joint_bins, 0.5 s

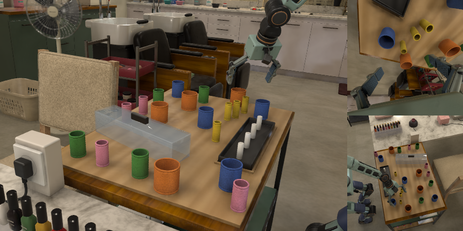R joints 45 22 25 121 -57 26 77, 481 -255 129, 29 -36 -89, 77 64 -1, 138. Torso joints 305. Base. Camera 231 885 443, 40 -84 -37, -90 -44 4

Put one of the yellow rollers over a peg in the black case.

124 131 123 129 121 125 136 178 128 128 128 128
